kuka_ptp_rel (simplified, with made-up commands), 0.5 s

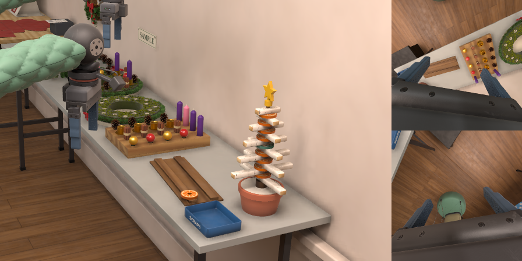R joints 91 56 -83 116 -86 97 -120, 693 -259 1087, 0 0 -100, 0 -100 0, 110. L joints 111 74 -95 127 -77 99 -126, 574 378 1156, 0 0 -100, 0 100 0, 110. Torso joints 673. Camera 1139 -1582 1628, -14 93 -35, 99 16 4

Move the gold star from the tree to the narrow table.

R: PTP_REL {A1 -1.04, A2 -2.19, A3 0.11, A4 -1.30, A5 -2.69, A6 -2.55, A7 -1.66}
R: GRIP(102.0)
L: PTP_REL {A1 -1.34, A2 -2.19, A3 0.25, A4 -3.54, A5 1.79, A6 -1.90, A7 5.12}
L: GRIP(104.0)
